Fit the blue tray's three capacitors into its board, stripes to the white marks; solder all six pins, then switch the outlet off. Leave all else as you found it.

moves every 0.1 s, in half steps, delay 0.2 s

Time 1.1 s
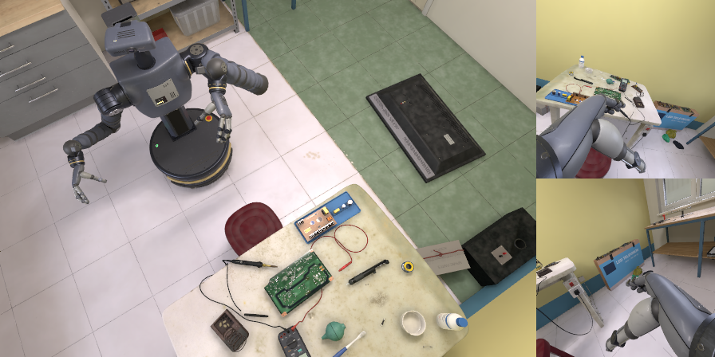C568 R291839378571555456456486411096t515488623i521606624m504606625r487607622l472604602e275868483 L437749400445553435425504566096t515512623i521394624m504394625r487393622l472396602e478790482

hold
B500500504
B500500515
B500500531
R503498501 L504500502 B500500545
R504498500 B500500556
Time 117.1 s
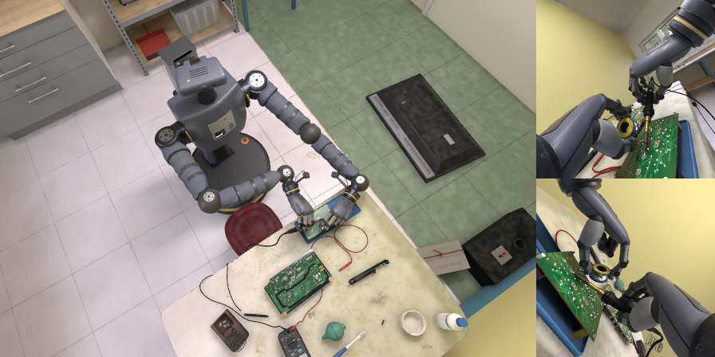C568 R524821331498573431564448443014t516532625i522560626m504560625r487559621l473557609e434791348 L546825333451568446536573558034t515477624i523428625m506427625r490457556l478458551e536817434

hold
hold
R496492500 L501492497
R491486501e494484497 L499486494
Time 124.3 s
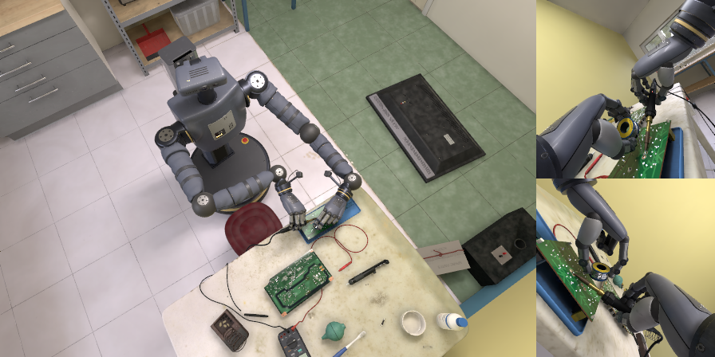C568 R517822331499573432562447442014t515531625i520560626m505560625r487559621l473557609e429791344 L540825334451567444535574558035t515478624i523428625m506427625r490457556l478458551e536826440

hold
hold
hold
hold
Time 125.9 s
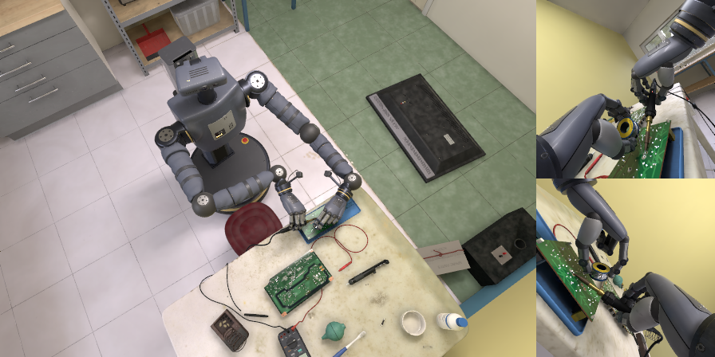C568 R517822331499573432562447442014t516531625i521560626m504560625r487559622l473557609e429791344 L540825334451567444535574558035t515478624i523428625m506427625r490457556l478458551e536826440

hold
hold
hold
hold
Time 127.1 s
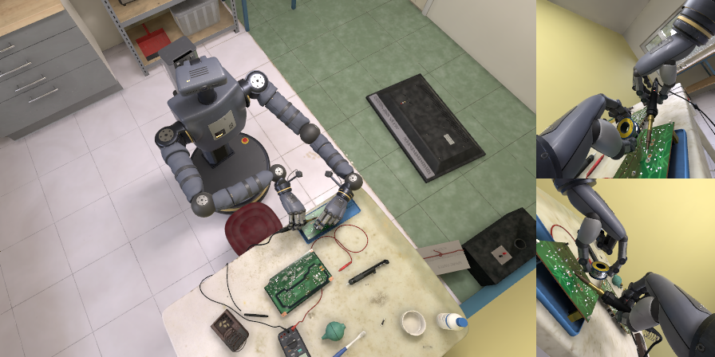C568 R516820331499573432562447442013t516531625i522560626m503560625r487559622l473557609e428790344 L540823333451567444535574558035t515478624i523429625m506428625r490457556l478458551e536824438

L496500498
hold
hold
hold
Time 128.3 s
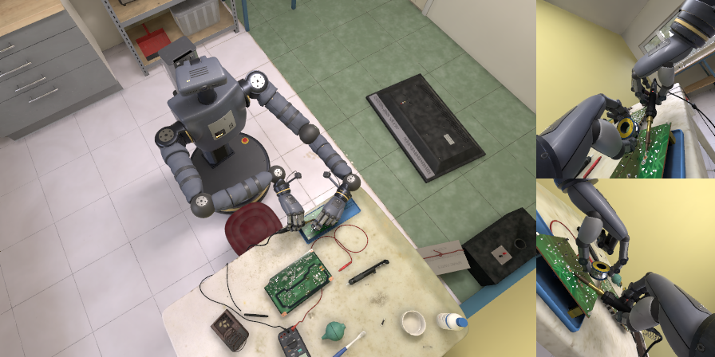C568 R515821331498573432561447442014t516531625i522560626m504560625r487559622l473557609e428791344 L538825333451567444536574557035t515478624i523429625m506428625r490457556l478458551e535827439

hold
hold
hold
hold
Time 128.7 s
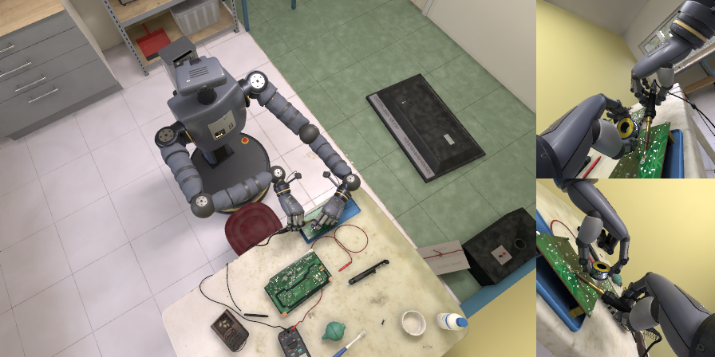C568 R515822331498573432561447442014t516531625i522560626m504560625r487559621l473557609e428791343 L538825333451567444536574557035t515478624i523429625m507428625r490457556l478458551e535827439

hold
hold
hold
hold
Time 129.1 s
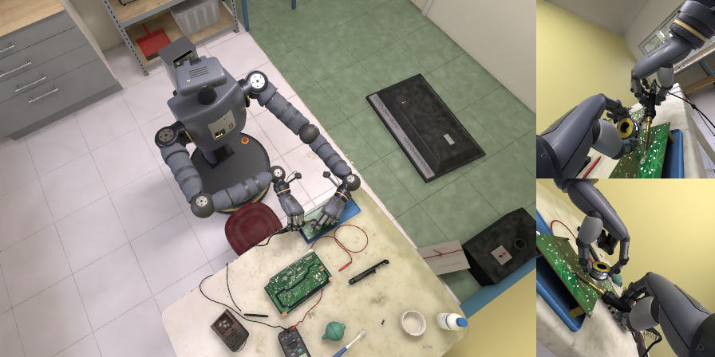C568 R515822331498573432561447442014t516531625i522560626m504560625r487559621l473557609e428791344 L538825333451567444536574557035t515478624i523429625m507428625r490457556l478458551e535827439

hold
hold
hold
hold
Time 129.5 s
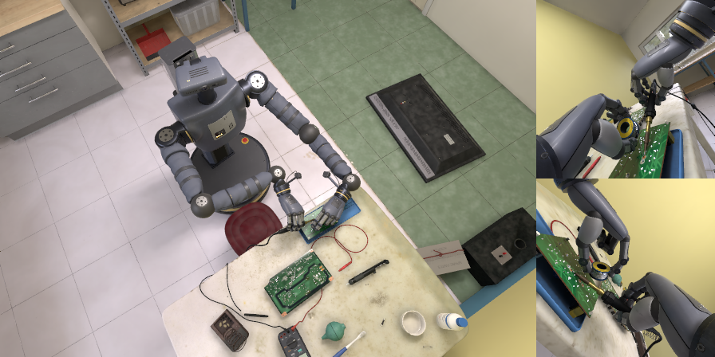C568 R515822331498573432561447442014t516531625i522560626m504560625r487559621l473557609e428791344 L538825333451567444536574557035t515478624i523429625m507428625r490457556l478458551e535827439

hold
hold
hold
Rt498518494i498488495m500497499
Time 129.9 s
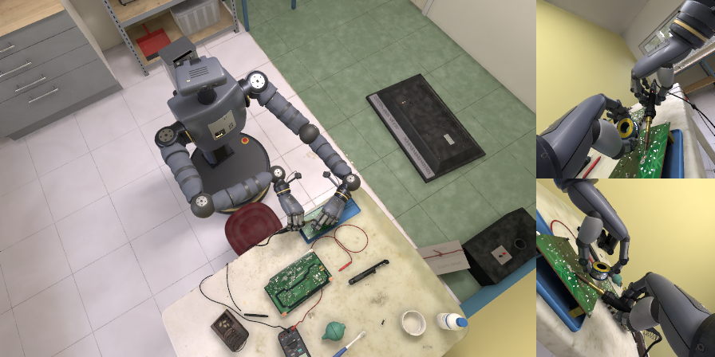C568 R515822331498573432561447442014t516531625i522560626m504560625r487559621l473557609e428791344 L538825333451567444536574557035t515478624i523429625m507428625r490457556l478458551e535827439

hold
hold
hold
hold
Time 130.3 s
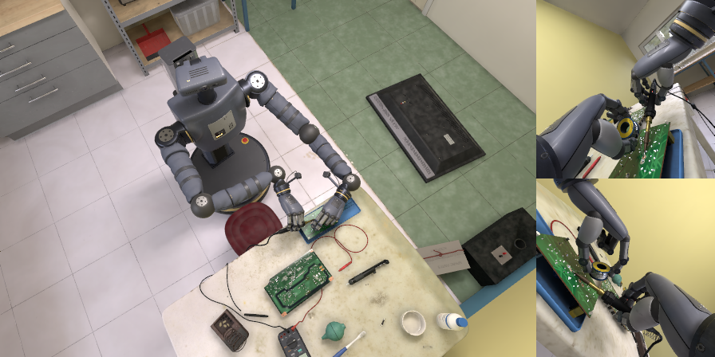C568 R515822331498573432561447442014t516532625i521560626m504560625r487559621l473557609e428791344 L538825333451567444536574557035t515478624i523429625m507428625r490457556l478458551e535827439

hold
hold
hold
hold
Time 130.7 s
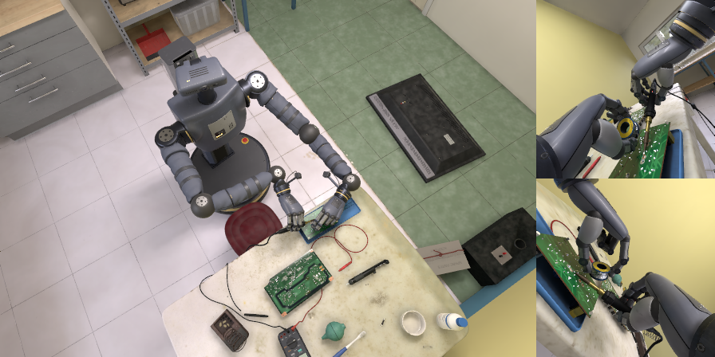C568 R515822331498573432561447442014t516532625i521560626m504560625r487559621l473557609e428791344 L538825333451567444536574557035t515478624i523429625m507428625r490457556l478458551e535827439

hold
hold
hold
hold
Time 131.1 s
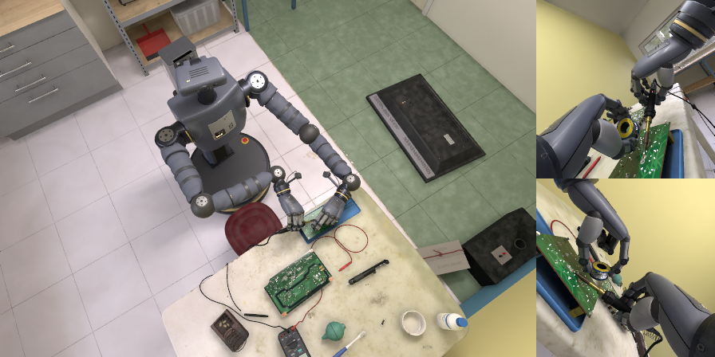C568 R515822331498573432561447442014t516532625i521560626m504560625r487559621l473557609e428791344 L538825333451567444536574557035t515478624i523429625m507428625r490457556l478458551e535827439

hold
hold
hold
hold
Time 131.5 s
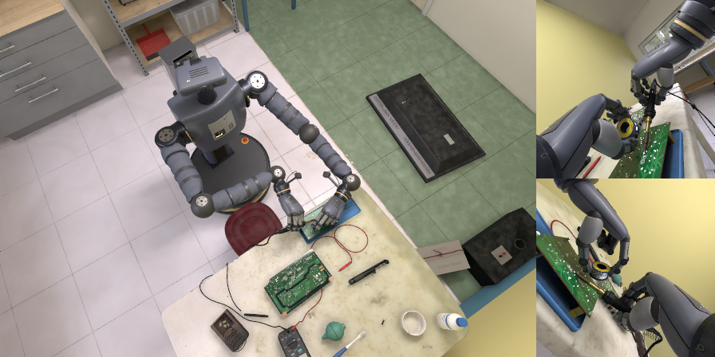C568 R515822331498573432561447442014t516532625i521560626m504560625r487559621l473557609e428791344 L538825333451567444536574557035t515478624i523429625m507428625r490457556l478458551e535827439

hold
hold
hold
hold
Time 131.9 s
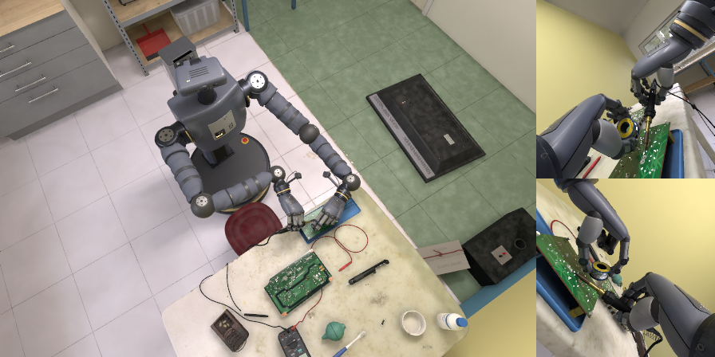C568 R515822331498573432561447442014t516532625i521560626m504560625r487559621l473557609e428791344 L538825333451567444536574557035t515478624i523429625m507428625r490457556l478458551e535827439

hold
hold
hold
hold
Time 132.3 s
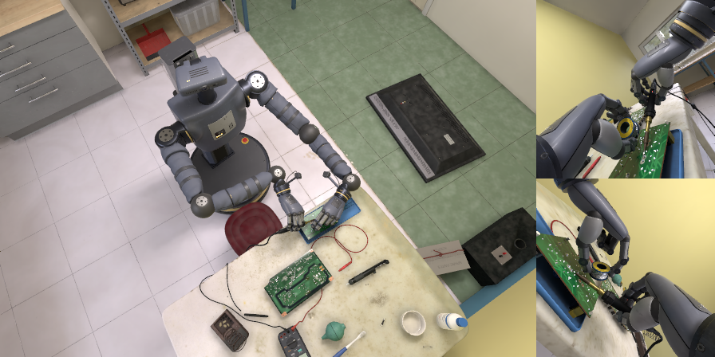C568 R515822331498573432561447442014t516532625i521560626m504560625r487559621l473557609e428791344 L538825333451567444536574557035t515478624i523429625m507428625r490457556l478458551e535827439

hold
hold
hold
hold
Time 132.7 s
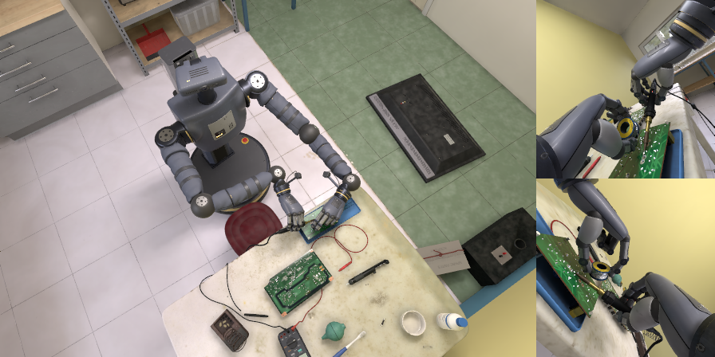C568 R515822331498573432561447442014t516532625i521560626m504560625r487559621l473557609e428791344 L538825333451567444536574557035t515478624i523429625m507428625r490457556l478458551e535827439

hold
R496490500 L501492497
R493484500 L498486492
R487488494e487488494 L490488487
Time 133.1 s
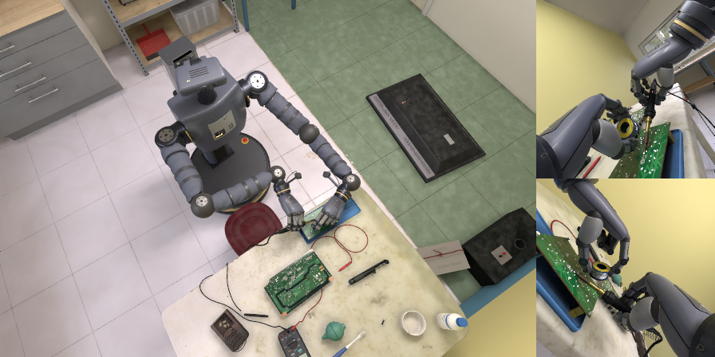C568 R515822331498573432562447442014t516532625i521560626m504560625r487559621l473557609e427791343 L538825333451567444536574557035t515478624i523429625m507428625r490457556l478458551e535826439

R480496486501498502500e481490490 L484496484
R477500481e474496487 L481500483
R478502482e471498486 L480500481
R487500489498498501500 L487498489
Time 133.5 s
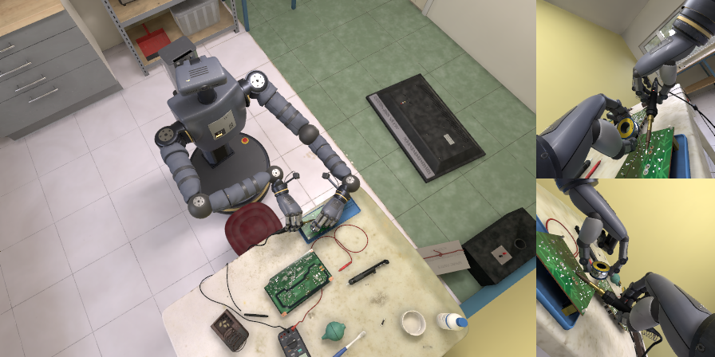C568 R512820329498573432562448442014t516532625i521560626m504560625r487559621l473557609e423789341 L536823330451567444536574557035t516478624i523429625m507428625r490457556l478458551e534825436

L496500498
R501498502500500500500
hold
hold
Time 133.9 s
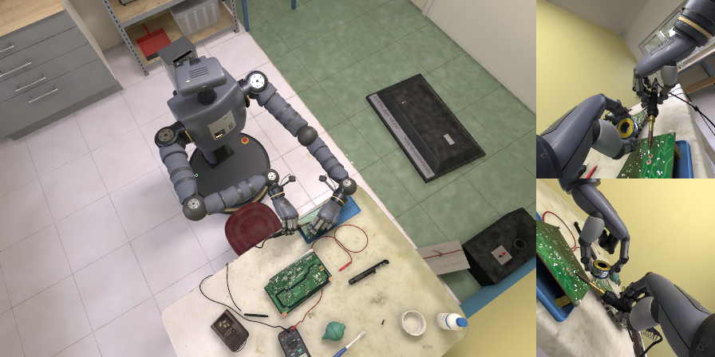C568 R510820327498573432563448443014t516532625i521560626m504560625r487559621l473557609e421789340 L533823328451567444536574557035t516478624i523429625m507428625r490457556l478458551e533825435

R502502499 L498502501
R503506498 L498504501
R503508498 L498506501
R502508499 L498506501
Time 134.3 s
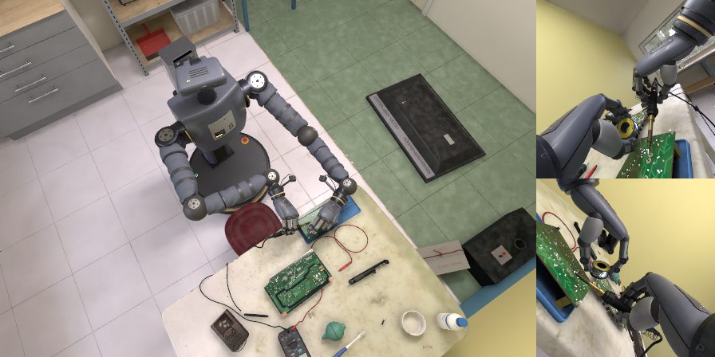C568 R510820327498573432563448442014t516532625i521560626m504560625r487559621l473557609e422789341 L533824328451567444536574557035t516478624i523429625m507428625r490457556l478458551e533825435

Ri499487495m500498499 L498504504
R501504502
L499500503
R500500500 L499500503
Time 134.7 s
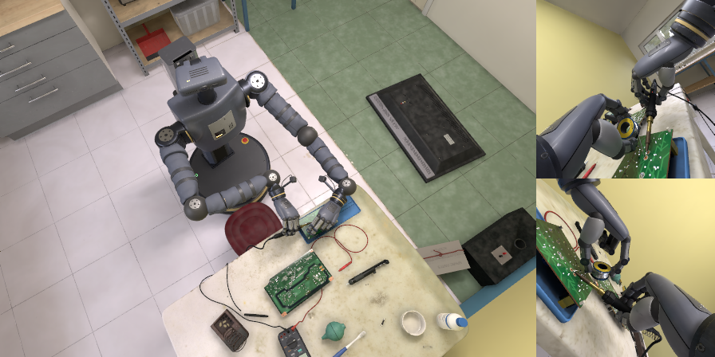C568 R510822326498573432563448442014t515532625i521560626m504560625r487559621l473557609e422790341 L533825328451567444536574557035t516478624i523429625m507428625r490457556l478458551e533826436

hold
hold
hold
hold
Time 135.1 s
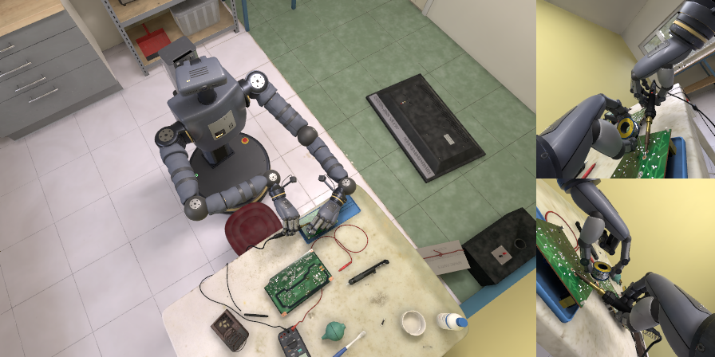C568 R511822326498573432563448442014t515532625i521560626m504560625r487559621l473557609e422790341 L533825329451567444536574557035t516478624i523429625m507428625r490457556l478458551e533827436

hold
hold
R500500500
hold
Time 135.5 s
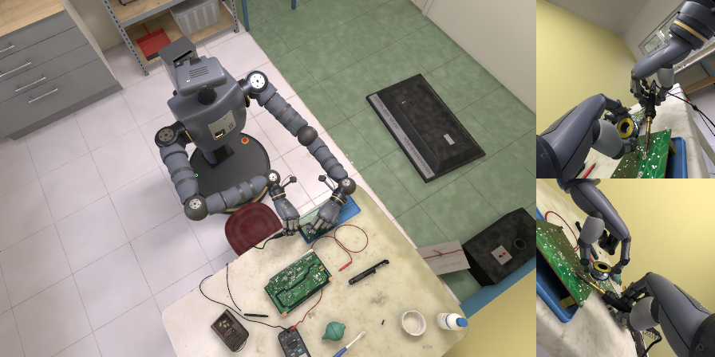C568 R511822326498573432563448442014t515532625i521560626m504560625r487559621l473557609e422790341 L533825329451567444536574557035t516478624i523429625m507428625r490457556l478458551e533827436

hold
hold
hold
hold
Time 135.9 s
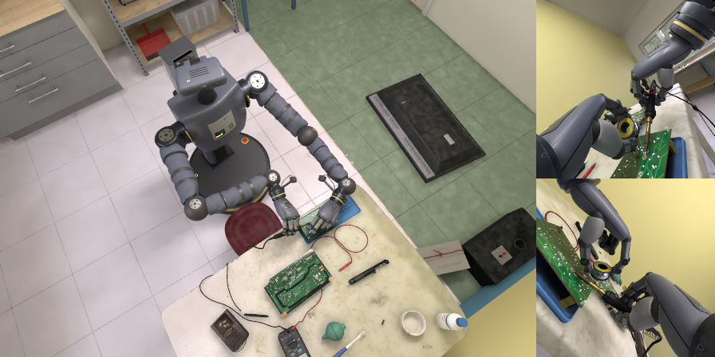C568 R511822326498573432563448442014t515532625i521560626m504560625r487559621l473557609e422790341 L533825329451567444536574557035t516478624i523429625m507428625r490457556l478458551e533827436

hold
Lt500484497i500507498
hold
hold
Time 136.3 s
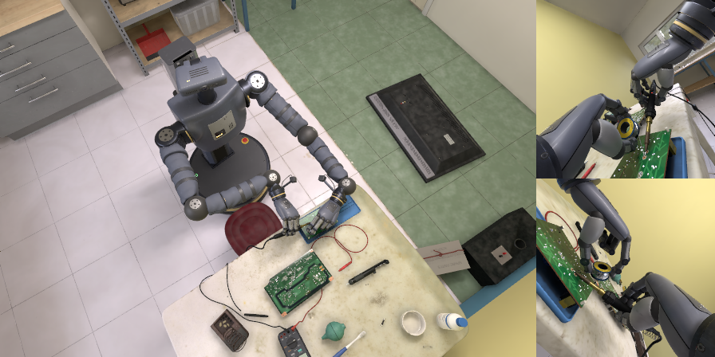C568 R511822326498573432563448442014t515532625i521560626m504560625r487559621l473557609e422790341 L533825329451567444536574557035t516478624i523429625m507428625r490457556l478458551e533827436

hold
R502500499
hold
R501502497
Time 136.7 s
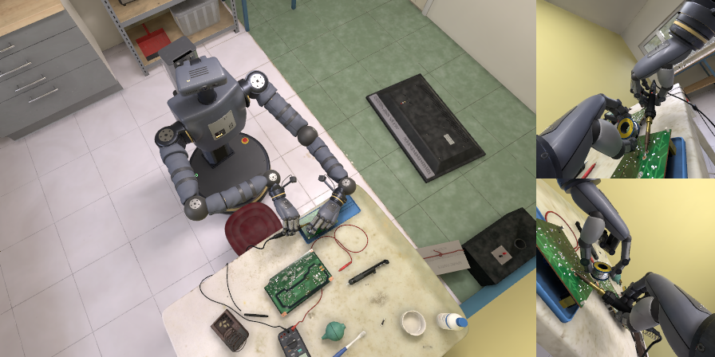C568 R511822326498573432563448442014t515532625i521560626m504560625r487559621l473557609e422790341 L533825329451567444536574557034t515478624i524429625m507428625r490457556l478458551e533827436

R501502497
hold
hold
hold
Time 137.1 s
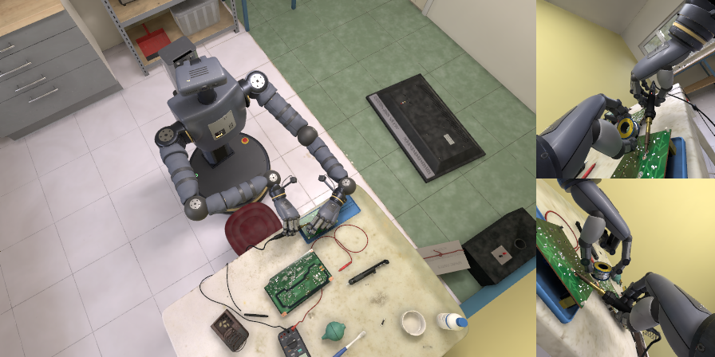C568 R511822326498573432563448442014t515532625i521560626m504561625r487559622l473557609e422791341 L533825329451567444536574557034t515478624i524429625m507428625r490457556l478458551e533827436

hold
hold
hold
hold
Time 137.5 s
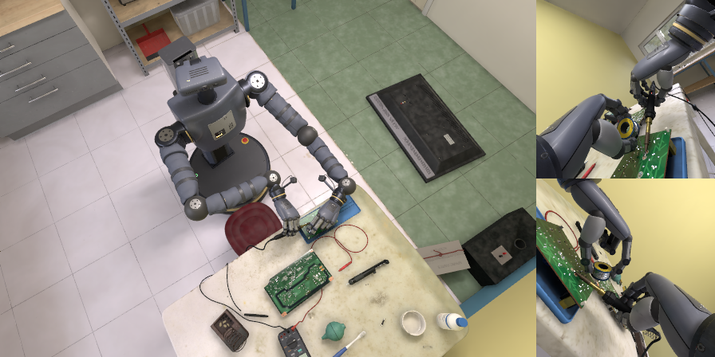C568 R511822326498573432563448442014t515532625i521560626m504561625r487559622l473557609e422791341 L533825329451567444536574557034t515478624i524429625m507428625r490457556l478458551e533827436

hold
hold
hold
hold
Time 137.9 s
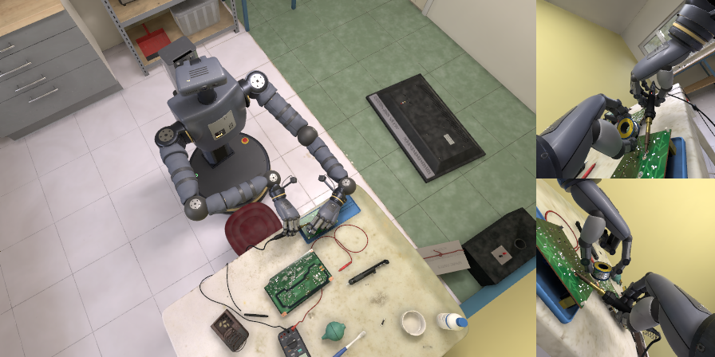C568 R511822326498573432563448442014t515532625i521560626m504561625r487559622l473557609e422791341 L533825329451567444536574557034t515478624i524429625m507428625r490457556l478458551e533827436

hold
hold
hold
hold
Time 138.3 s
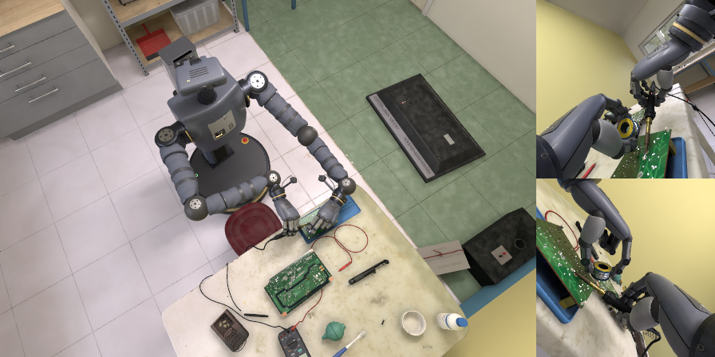C568 R511822326498573432563448442014t515532625i521560626m504561625r487559622l473557609e422791341 L533825329451567444536574557034t515478624i524429625m507428625r490457556l478458551e533827436

hold
hold
hold
hold
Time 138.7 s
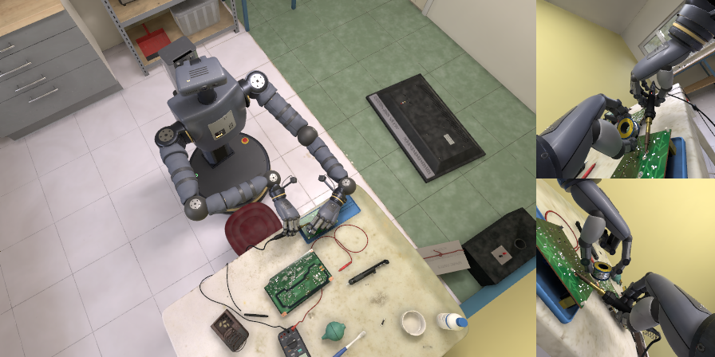C568 R511822326498573432563448442014t515532625i521560626m504561625r487559622l473557609e422791341 L533825329451567444536574557034t515478624i524429625m507428625r490457556l478458551e533827436

hold
hold
hold
hold
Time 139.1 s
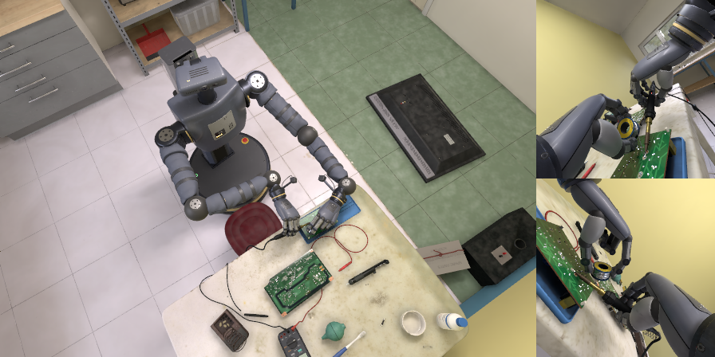C568 R511822326498573432563448442014t515532625i521560626m504561625r487559622l473557609e422791341 L533825329451567444536574557034t515478624i524429625m507428625r490457556l478458551e533827436

hold
hold
hold
hold
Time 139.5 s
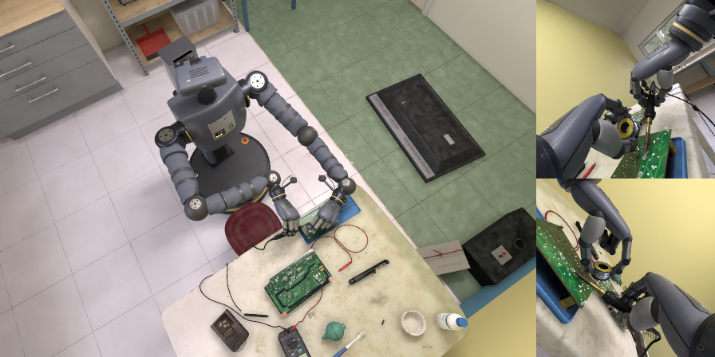C568 R511822326498573432563448442014t515532625i521560626m504561625r487559622l473557609e422791341 L533825329451567444536574557034t515478624i524429625m507428625r490457556l478458551e533827436

hold
hold
hold
hold
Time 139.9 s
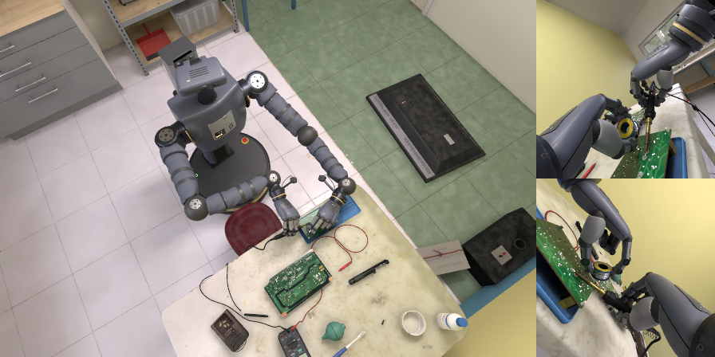C568 R511822326498573432563448442014t515532625i521560626m504561625r487559622l473557609e422791341 L533825329451567444536574557034t515478624i524429625m507428625r490457556l478458551e533827436

hold
hold
hold
hold
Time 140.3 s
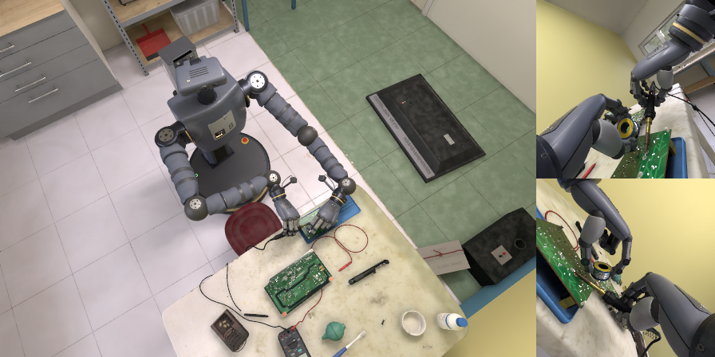C568 R511822326498573432563448442014t515532625i521560626m504561625r487559622l473557609e422791341 L533825329451567444536574557034t515478624i524429625m507428625r490457556l478458551e533827436

hold
hold
R498492501 L501492497
R496484500498500501500 L500486493
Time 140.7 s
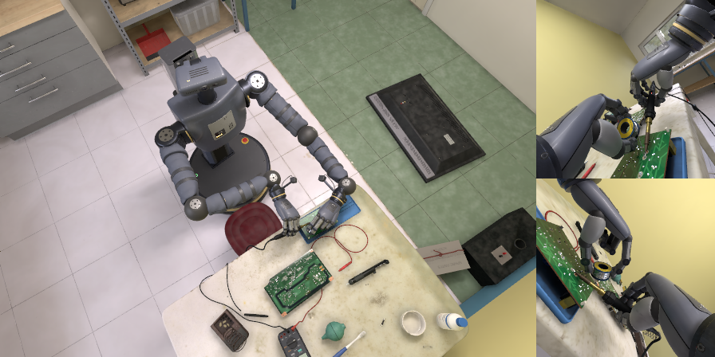C568 R511822326498573432563448442014t515532625i521560626m504561625r487559622l473557609e422791341 L533825329451567444536574557034t515478624i524429625m507428625r490457556l478458551e533827436

R490486499497502502500 L498488492502500499500
R490492499497504502500 L494496494501500497500
R490496499496506505500 L490500494
R491498501496506505500 L490500494499500498500
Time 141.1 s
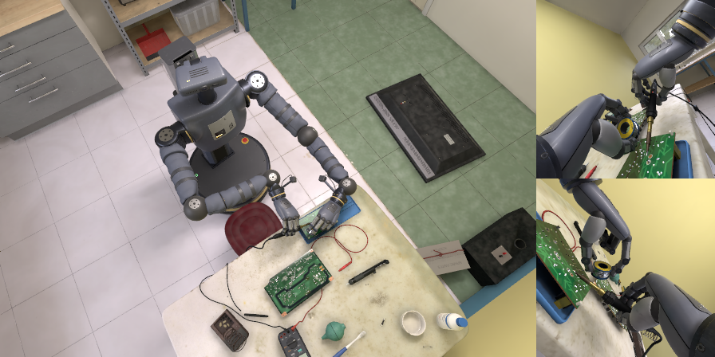C568 R509820326497572431562447442014t515532625i521560626m504560625r487559621l473557609e422789341 L533823328452568444536573558034t515478625i524429625m507428625r490457556l478458551e533825435

R493498500 L494500497
R497498499498500501500
hold
R501500502 Lt502483496m499508498
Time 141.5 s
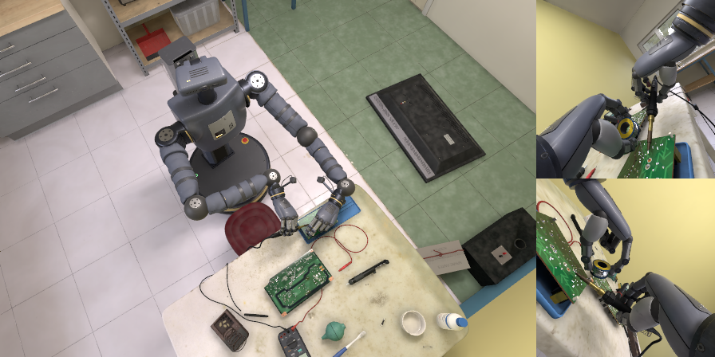C568 R508820325493571430562448441014t515532625i521560626m504560625r487559621l473557609e422789341 L531823327453568444537573557034t515478625i524429625m507428625r490457556l478458551e533825434

hold
hold
R499500503 L498500501
R501502506 L498504504
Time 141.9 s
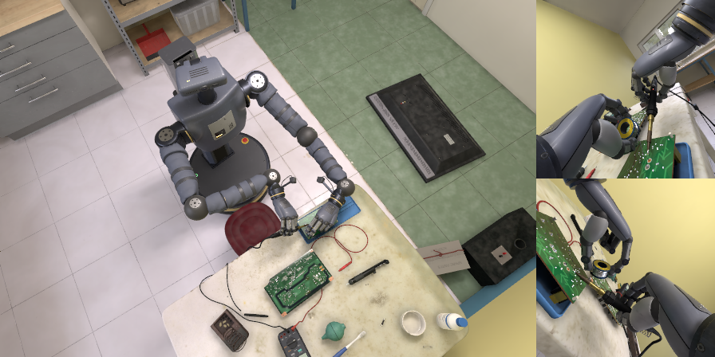C568 R508820325493570429562447442014t515532625i521560626m504560625r487559621l473557609e422789341 L531823327453568444537573557034t515478624i524429625m506428625r490457556l478458551e533825434

R503504505 L498506504
R502506503 L498504504
L498502504
R500502500 L498502504
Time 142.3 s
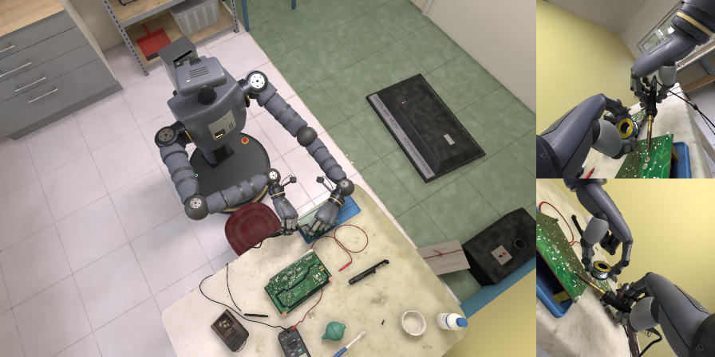C568 R508821326493570429562448442014t515532625i521560626m504560625r487559621l473557609e423790341 L531824327453568444537573557034t515478624i524429625m506428625r490457556l478458551e533826435

hold
L501500502
hold
hold
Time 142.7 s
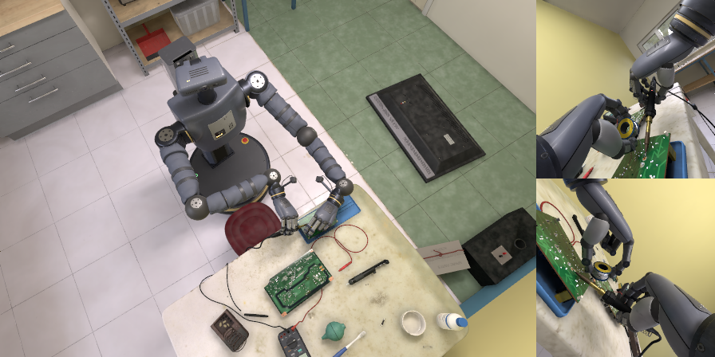C568 R508821326493570429562448442014t515532625i521560626m504560625r487559621l473557609e423790341 L530825328453568444537573557034t515478624i524429625m506428625r490457556l478458551e533827436

Ri500488496m500498500r501497499
hold
hold
hold
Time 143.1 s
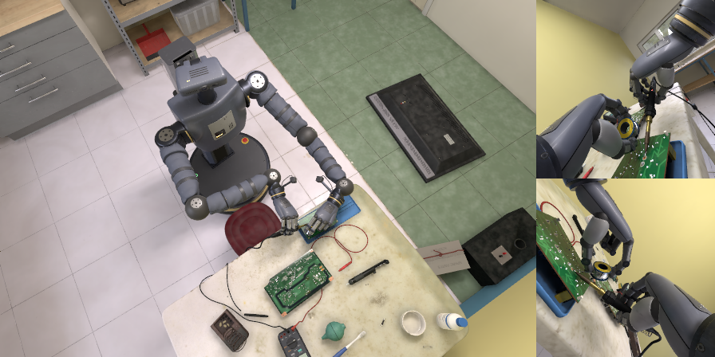C568 R508821326493570429562448442014t515532625i521560626m504561625r487559622l473557609e423790341 L531825328453568444537573557034t515478624i524429625m506428625r490457556l478458551e533827436

hold
hold
hold
hold
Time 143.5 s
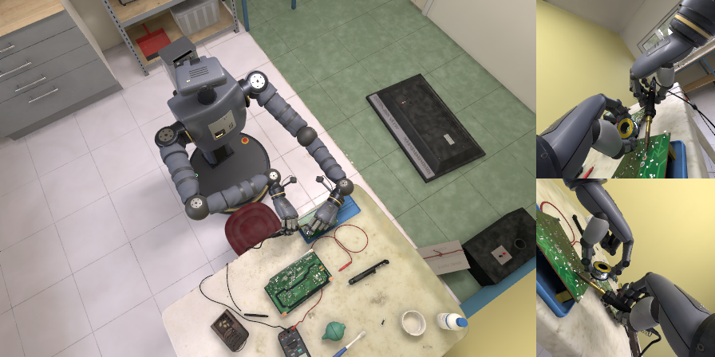C568 R508821326493570429562447442014t515532625i521560626m504561626r488559622l473557609e423790341 L531825328453568444537573557034t515478624i524429625m506428625r490457556l478458551e533827436

hold
hold
hold
hold
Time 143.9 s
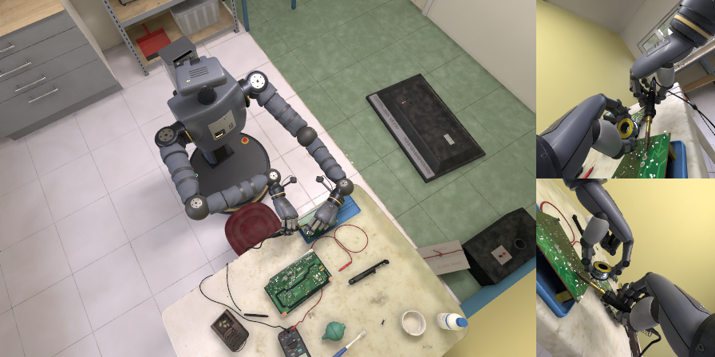C568 R508821326493570429562447442014t515532625i521560626m504561626r488559622l473557609e423790341 L531825328453568444537573557034t515478624i524429625m506428625r490457556l478458551e533827436

hold
hold
hold
hold
